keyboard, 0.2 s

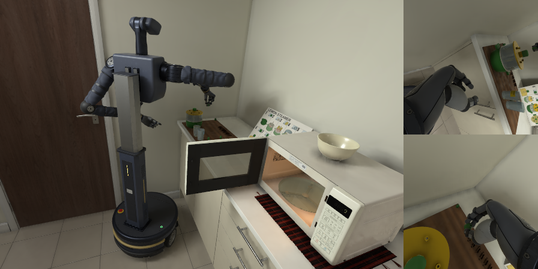R 85 503 1725, 1 100 0, 66 0 75, 8, tips 15 35 124, 23 59 125, 5 58 125, -10 42 56, -22 42 51. L -300 640 1564, 91 18 -37, -22 -53 -82, 10, tips 15 -30 124, 15 -64 125, 6 -44 74, -10 -40 66, -22 -39 59. Base. Camera 701, 3 41 91, 100 -6 0

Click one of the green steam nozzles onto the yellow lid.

R> a41 r7 s4 x8
